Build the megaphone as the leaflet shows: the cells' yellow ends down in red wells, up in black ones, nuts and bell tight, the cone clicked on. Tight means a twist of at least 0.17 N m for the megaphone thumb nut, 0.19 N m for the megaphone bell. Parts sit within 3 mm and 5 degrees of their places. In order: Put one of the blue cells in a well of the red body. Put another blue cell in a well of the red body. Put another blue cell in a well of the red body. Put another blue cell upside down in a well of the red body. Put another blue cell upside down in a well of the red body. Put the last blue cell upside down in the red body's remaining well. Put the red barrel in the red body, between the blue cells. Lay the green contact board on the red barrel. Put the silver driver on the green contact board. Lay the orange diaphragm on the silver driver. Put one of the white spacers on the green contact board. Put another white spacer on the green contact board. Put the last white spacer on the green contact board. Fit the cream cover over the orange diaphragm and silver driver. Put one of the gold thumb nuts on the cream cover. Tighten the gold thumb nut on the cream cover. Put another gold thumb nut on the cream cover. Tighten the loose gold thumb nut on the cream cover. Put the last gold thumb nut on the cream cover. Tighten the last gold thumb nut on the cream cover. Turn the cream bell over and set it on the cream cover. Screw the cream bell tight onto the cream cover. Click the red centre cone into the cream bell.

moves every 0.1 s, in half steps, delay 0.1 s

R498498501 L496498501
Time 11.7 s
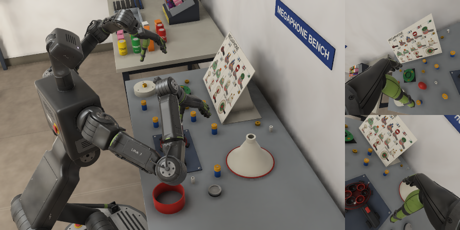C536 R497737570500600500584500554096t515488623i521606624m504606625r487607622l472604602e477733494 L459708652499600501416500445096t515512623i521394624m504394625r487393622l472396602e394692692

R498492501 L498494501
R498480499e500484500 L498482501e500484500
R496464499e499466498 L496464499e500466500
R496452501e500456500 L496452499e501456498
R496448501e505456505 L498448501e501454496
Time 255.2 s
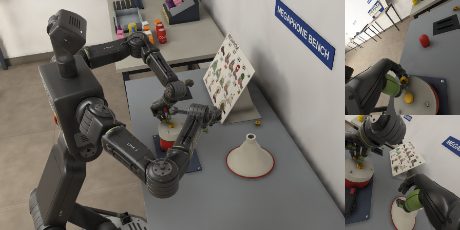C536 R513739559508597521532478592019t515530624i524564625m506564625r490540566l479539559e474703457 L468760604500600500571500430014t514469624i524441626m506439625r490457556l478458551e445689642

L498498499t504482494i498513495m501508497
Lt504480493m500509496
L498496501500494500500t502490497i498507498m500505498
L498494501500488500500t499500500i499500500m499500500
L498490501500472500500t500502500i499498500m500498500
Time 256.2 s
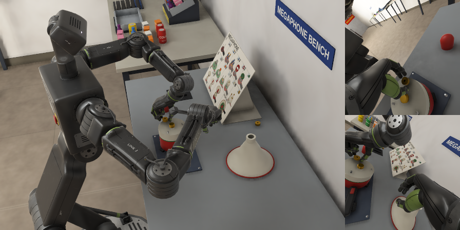C536 R513738558508597521532478592019t515530624i524564625m506564625r490540566l479539559e474703457 L468758603500600501599500488032t514478624i524430625m506431625r490458559l478459553e442692649

L496500501498390499500i500501500r500500504
L496498501500390500500r500500504l500500502e451504574
L496498501498392499500
L496498499498392499500r500500502e439496572
L498498499498390499500l501500501
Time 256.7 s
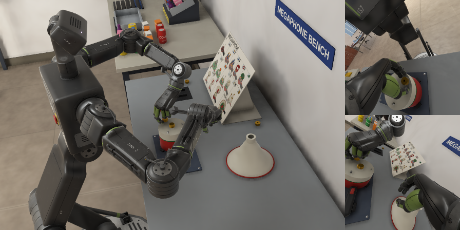C536 R513739559507597521532478592019t515530624i524564625m506564625r490540566l479539559e474703457 L468759604499600501561500579030t515476624i524430625m506431625r490460565l478460558e429693668

L498498499500390500500r500500501e434474559
L498498501498396499500
L498498499499408498500l500501501e460444524
L496498499501418498500e482412499
L496498499501442498500
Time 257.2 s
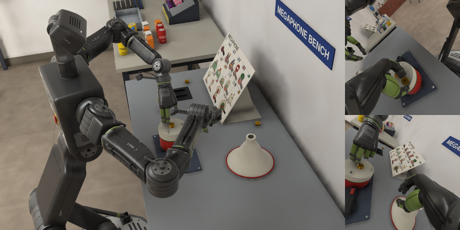C536 R513739559507597521533478592019t515530624i524564625m506564625r490540566l479539559e474703456 L468759604499600501471499596030t515476624i524430625m506431625r490460566l479461559e416679677

L496498499499464498500
L498498499498474499500
L498498501500476500500e513440466
L497498503500476500500e515438461
L494498500499476502500e509466475
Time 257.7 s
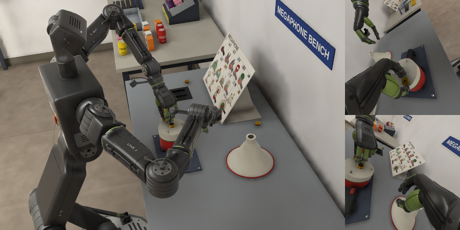C536 R513739559507597521533478592019t515530624i524564625m506564625r490540566l479539559e474703457 L468759604500600501441499581030t515476624i524430625m506431625r490460566l478461559e419663669

L492500498499468502500
L496500499500456500500
L501498504501450498500
L501496504501450498500
L500498500500432500500e514552504
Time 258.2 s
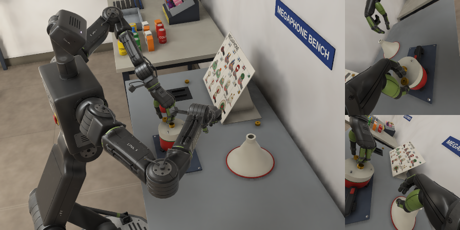C536 R513739559508598521532478592019t515530624i524564625m506564625r490540566l479539559e474703457 L468759604499600501416499555030t515476624i524430625m506431625r490460566l478461559e415677677

L498498499500406500500
L498498499500392500500e562540457
L498498499500390500500
L498498501502402501500
L498500501502416501500e559526437
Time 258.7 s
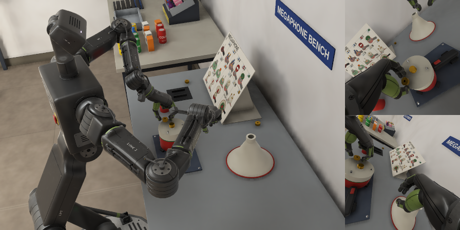C536 R513739558508597521533478592019t515530624i524564625m506564625r490540566l479539559e474703457 L468758604500600499405500469030t515476624i524430625m506431625r490460566l478461559e430688667

L496500501502436501500
L494500500502456501500
L496500501501476502500
hold
hold
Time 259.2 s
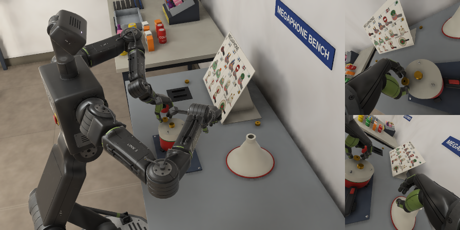C536 R513739559508597521532478592019t515530624i524564625m506564625r490540566l479539559e474703457 L468758604500600500427500431030t515476624i524430625m506431625r490460566l478461559e436691659

L496504501502500501500t500497500i500502500m500503500
L498506501t500496500i500504500m500505500
L498504501t500496500
Lt500496500i500504500m500505500
Lt500501500i500504500m500505500
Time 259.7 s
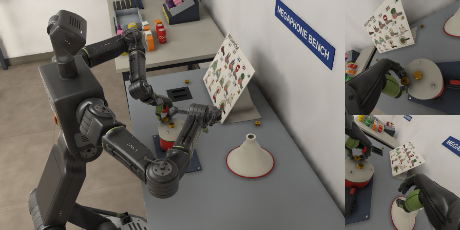C536 R513739559508597521532478592019t515530624i524564625m506564625r490540566l479539559e474703457 L468760604500600501427500431023t515473624i524434625m506435625r490460566l478461559e436692659

L498498501500504500500t500502500i500504500m500505500
L498498501500522500500i500504500m500501500e490488514
L498498499500544500500i500504500m500499500
L496498499500568500500i500504500e463474546
L496498499498588499500t500495499i500501499m500503499
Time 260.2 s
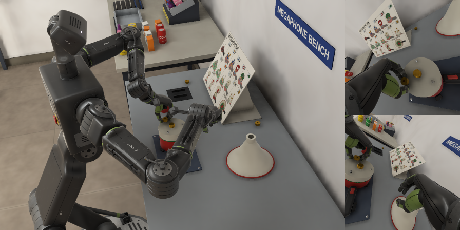C536 R513739559507597521532478592019t515530624i524564625m506564625r490540566l479539559e474703457 L468760604499600501414500450021t515474624i524439625m506438626r490460566l478461559e432688664

L496500501498604499500t501484496i499506498m500509497r500500498l500500498e427468569
L496500501500610500500t502474492i498511496m499513495r500500497l501500497
L496498499500606500500t502473491i497514495m499512494r500500497e444456539
L496498499498598501500i497516494m499513494r500500497l501499497
L498498499496576501500r500500497
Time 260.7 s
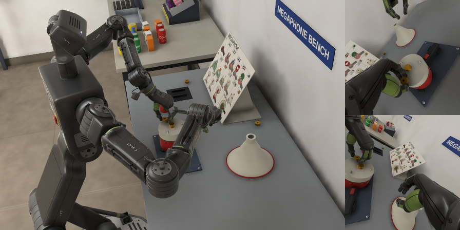C536 R513738559508597521532478592019t515530624i524564625m506564625r490540566l479539559e474703457 L468760604499600502409498541015t516470624i524439625m505441625r490460563l479461556e417677676

L498496499496548499500r500500497l500499498
L496496499498528499500r500500497l500500498
L496498499500522500500
L496498501500522500500t501474490i497514495r500499497l500499498
L496498501500520500500e517446459
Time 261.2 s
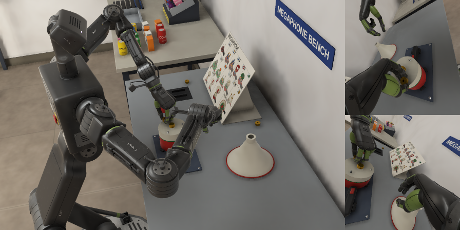C536 R513739559507597521533478592019t515530624i524564625m506564625r490540566l479539559e474703457 L468760604499600501431499573014t516470624i524441625m505441625r490460559l479460553e419665670

L498498501500520500500e511468474
L500498500500524500500m501513494r499499499l500499499e498524514
L498498499500538500500
L498498501498550499500e476628564
L496498501498558499500t500474490r500498499e487624540
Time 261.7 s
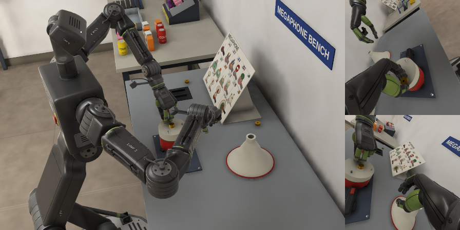C536 R513739559508597521532478592019t515530624i524564625m506564625r490540566l479539559e474703457 L468760603499600501454498589014t516471624i524441625m506441625r490458557l478458551e417676676

L496498501500574500500e508612510
L496498501500590500500
L495498503500604500500
L497498503500610500500e568528440
L497498503500614500500
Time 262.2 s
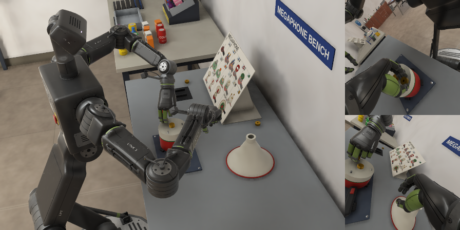C536 R513739558508597521533478592019t515530624i524564625m506564625r490540566l479539559e474703456 L468760603499600501532499595014t516470624i524440625m506441625r490457556l478458551e426696670

L497498503500616500500e572504420
L497498503500616500500
L497498503500616500500e555482420
L497498503502614499500
L497498503502614499500e535478431
